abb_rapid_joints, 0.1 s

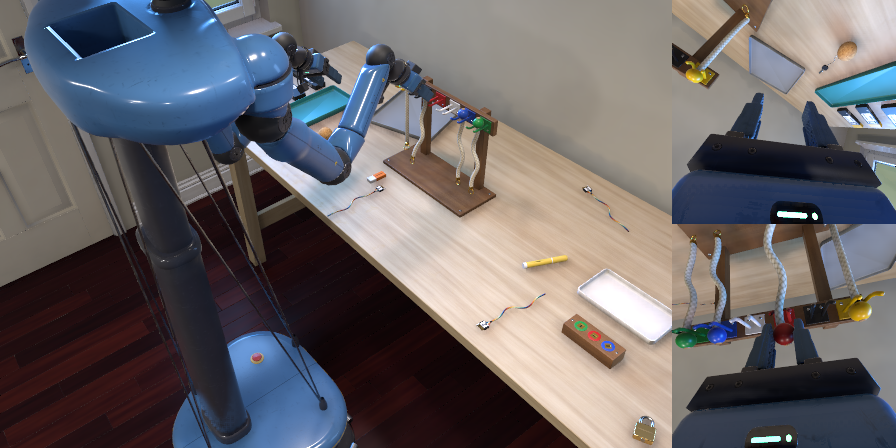R joints -24 33 93 -17 -85 20, 699 -14 311, 69 -1 -73, 2 100 0, 28. L joints 4 9 131 0 -98 28, 556 249 303, 67 5 -74, -41 86 -31, 55. Torso joints 778. Base. Camera -428 -1221 1288, 41 63 -66, 80 -60 -7
T_ROB_R: MoveAbsJ [-23.7,33.2,92.5,-16.8,-85.3,20.0], vmax, fine, tool0;
T_ROB_R: g_MoveTo 28.3;
T_ROB_L: MoveAbsJ [3.8,9.1,130.8,-0.5,-97.7,27.7], vmax, fine, tool0;
T_ROB_L: g_MoveTo 55.3;
Set_torso [777.6];
Set_base [0.0,0.0,0.0];

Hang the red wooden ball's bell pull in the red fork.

T_ROB_R: MoveAbsJ [-22.6,35.2,88.1,-15.5,-82.7,19.7], vmax, fine, tool0;
T_ROB_R: g_MoveTo 20.4;
T_ROB_L: MoveAbsJ [3.8,9.1,130.9,-0.5,-97.7,27.7], vmax, fine, tool0;
Set_base [0.0,-0.1,0.0];
